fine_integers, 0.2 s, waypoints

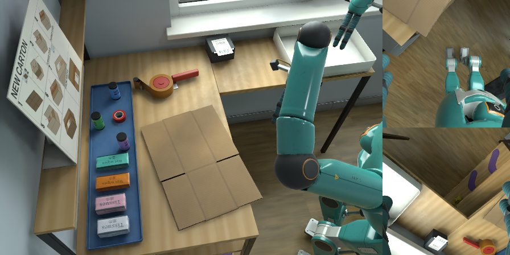R 383 -216 438, 0 0 -100, 0 100 0, 126, tips 0 -75 146, 12 74 147, -12 74 147. L 409 160 420, 0 0 -100, 0 -100 0, 126, tips 0 75 145, 12 -74 147, -12 -74 147. Base. Camera 285 807 1144, 35 -47 -81, -82 -57 -2
38281,-21579,43805,19,31406,29,12610,0,-7490,14558,1151,7362,14674,-1152,7362,14674,40879,15991,41965,-31373,-23,0,12610,0,7515,14544,1152,-7404,14655,-1151,-7404,14655,0,0,0

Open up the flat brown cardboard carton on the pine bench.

38318,-21492,43845,23,31407,13,12610,0,-7487,14560,1152,7360,14675,-1151,7360,14675,40912,16106,42015,-31384,-20,14,12610,0,7514,14544,1152,-7404,14655,-1152,-7405,14655,4201,3165,771
